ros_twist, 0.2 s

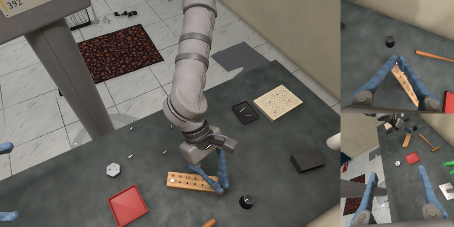R 515 -258 218, 14 77 -62, 92 -34 -21, 124. L 760 116 41, 59 0 -81, -1 -100 0, 3. Camera 848 -91 667, -46 33 -82, 63 78 -4

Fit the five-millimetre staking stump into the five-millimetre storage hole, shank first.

right_twist: {linear: {x: 0.000, y: 0.000, z: 0.000}, angular: {x: 0.00, y: 0.00, z: 0.00}}
right_gripper: {position: 0.124}
left_twist: {linear: {x: 0.000, y: 0.000, z: 0.015}, angular: {x: 0.00, y: 0.00, z: 0.00}}
left_gripper: {position: 0.002}
